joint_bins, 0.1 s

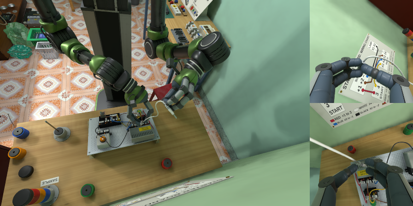R joints -43 2 106 23 -48 114, 492 163 235, 59 21 -78, 6 -97 -22, 16, tips 0 -17 145, 12 16 146, -12 16 147. L joints 26 4 129 57 -108 -16, 555 220 463, 83 -56 -2, -27 -36 -89, 0, tips 0 8 130, 12 -8 131, -12 -4 129. Torso joints 738. Base. Camera 733 119 801, -49 16 -86, 9 99 13

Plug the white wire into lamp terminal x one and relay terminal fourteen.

128 128 128 128 128 128 21 128 133 128 128 124 128 128 123 128 128 128 128 128 128 128 1 128 128 128 128 128 128 128 128 128 128 128 128 128
